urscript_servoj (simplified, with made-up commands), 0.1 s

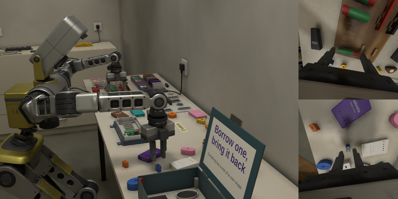R joints 117 48 -122 64 -69 88 -110, 529 -397 860, 0 0 -100, 86 51 0, 28. L joints 94 99 -81 109 93 -102 -61, 304 489 836, 0 0 -100, 95 32 0, 78. Torso joints 229. Base. Camera 516 -1533 1430, -1 95 -30, 100 0 -3
right: servoj([2.0476, 0.8408, -2.1305, 1.1224, -1.2079, 1.5391, -1.9154])
right: rq_move(190)
left: servoj([1.6382, 1.7278, -1.4208, 1.8993, 1.6311, -1.7772, -1.0729])
left: rq_move(73)
set_torso([0.229])
set_base([0.000, 0.000, 0.0000])

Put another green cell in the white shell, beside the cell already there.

left: servoj([1.6292, 1.7310, -1.4296, 1.9026, 1.6269, -1.7605, -1.0707])
